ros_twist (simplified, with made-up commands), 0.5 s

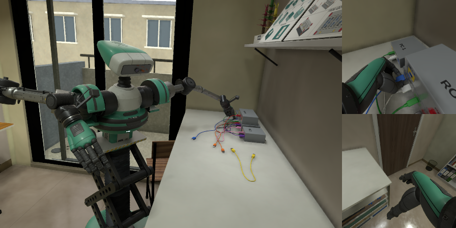R 415 -337 215, 15 45 -88, 94 -34 -1, 96, tips 15 -12 123, 21 106 124, 4 106 125, -13 107 122, -28 104 102. L 189 944 34, 43 26 -86, 53 -85 1, 3, tips 15 -35 124, 15 -62 125, 7 -45 63, -11 -43 56, -22 -42 51. Base. Camera 1010 -662 568, -66 69 -29, 71 70 5

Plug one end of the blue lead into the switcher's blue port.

right_twist: {linear: {x: 0.000, y: 0.000, z: 0.000}, angular: {x: 0.00, y: 0.00, z: 0.00}}
right_gripper: {position: 0.096}
right_thumb: {thumb_x: 0.000, thumb_y: 0.000, thumb_z: 0.000}
right_index: {index_x: 0.000, index_y: 0.000, index_z: 0.000}
right_middle: {middle_x: 0.000, middle_y: 0.000, middle_z: 0.000}
right_ring: {ring_x: 0.000, ring_y: 0.000, ring_z: 0.000}
right_little: {little_x: 0.000, little_y: 0.000, little_z: 0.000}
left_twist: {linear: {x: 0.001, y: 0.002, z: 0.003}, angular: {x: 0.03, y: -0.05, z: 0.01}}
left_gripper: {position: 0.000}
left_thumb: {thumb_x: 0.000, thumb_y: 0.000, thumb_z: 0.000}
left_index: {index_x: -0.001, index_y: -0.002, index_z: 0.002}
left_middle: {middle_x: 0.000, middle_y: 0.000, middle_z: 0.000}
left_ring: {ring_x: 0.000, ring_y: 0.000, ring_z: 0.000}
left_little: {little_x: 0.000, little_y: 0.000, little_z: 0.000}
cmd_vel: {linear: {x: 0.000, y: 0.000}, angular: {z: 0.000}}
